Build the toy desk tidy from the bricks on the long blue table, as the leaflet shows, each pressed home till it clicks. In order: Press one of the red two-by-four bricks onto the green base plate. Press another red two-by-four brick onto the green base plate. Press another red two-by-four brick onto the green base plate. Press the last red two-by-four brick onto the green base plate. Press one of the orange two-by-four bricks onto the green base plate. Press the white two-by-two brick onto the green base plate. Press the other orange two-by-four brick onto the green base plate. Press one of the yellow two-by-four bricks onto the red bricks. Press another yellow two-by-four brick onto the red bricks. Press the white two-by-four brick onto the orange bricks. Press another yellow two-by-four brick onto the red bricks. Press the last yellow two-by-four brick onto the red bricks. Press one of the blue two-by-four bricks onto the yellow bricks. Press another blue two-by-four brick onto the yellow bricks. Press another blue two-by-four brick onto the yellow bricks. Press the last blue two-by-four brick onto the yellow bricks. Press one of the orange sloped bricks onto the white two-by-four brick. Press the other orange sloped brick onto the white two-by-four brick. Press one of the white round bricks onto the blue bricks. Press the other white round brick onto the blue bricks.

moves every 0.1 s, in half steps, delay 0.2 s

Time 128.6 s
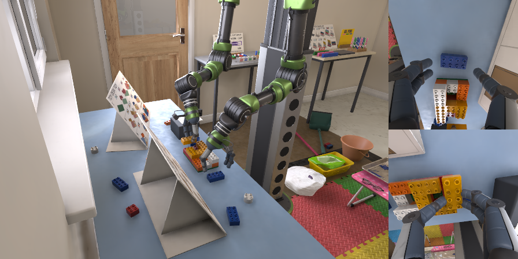C528 R499645503498600504459496591026t500480645i512522646m488522646e536579593 L525648456500600500408500461078t500548645i512453647m488453647e605579520

R506518500
R504508501
Rt500520492m500482493
hold
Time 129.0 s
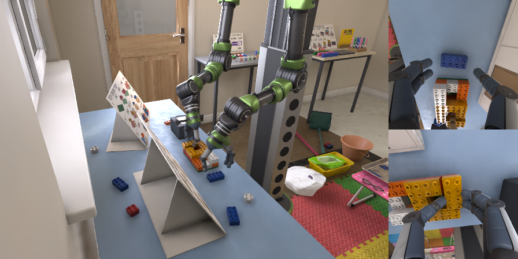C528 R501649502498600503459496591026t500480645i512522646m488522646e535579592 L525648456500600500408500461078t500548645i512453647m488453647e605579520

hold
R504496499500498500500 L500520500t500498500i500502500m500501500
R507496496 L499542498499502498500t500493500i500505500m500504500
L499554498t500498500i500502500m500501500
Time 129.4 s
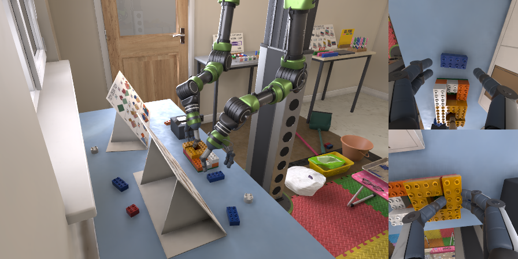C528 R501650502498600503459496591026t500479645i512522646m488522646e535579592 L525648456500600500408500461078t500548645i512453647m488453647e605579520

R505500496 L499548498t500491500i500507500m500507500
R504504499 L500530500t500497500i500503500m500503500
R503508501 Lt500495500i500505500m500504500
R501512502 Lt500495500i500505500m500505500
